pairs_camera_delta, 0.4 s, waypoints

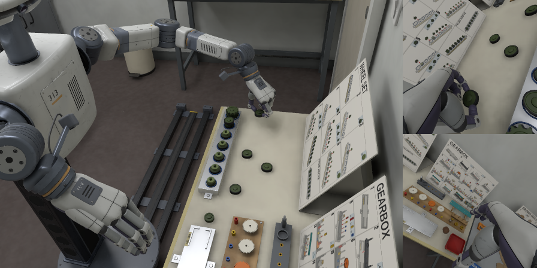R -149 170 636, 9 74 67, 96 11 -26, 96, tips 15 -12 123, 21 106 124, 4 106 125, -13 107 122, -28 104 102. L 211 -70 1280, 10 74 67, -63 -47 61, 18, tips 17 -23 107, 18 -68 108, 6 -44 65, -10 -41 58, -21 -40 52. Base. Camera 872, -9 -74 -67

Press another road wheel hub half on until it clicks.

R: position x=+0 y=+0 z=+0 | L: position x=-83 y=+27 z=-37 rotation rx=-0.2 ry=-0.4 rz=+0.4 grip=-15 thumb thumb_x=+0 thumb_y=-8 thumb_z=-3 index index_x=+1 index_y=+10 index_z=-4 middle middle_x=+0 middle_y=-1 middle_z=-1 ring ring_x=-1 ring_y=-1 ring_z=-1 little little_x=+0 little_y=-1 little_z=-1 | base forward=+0 left=+0 turn_left=+0.0
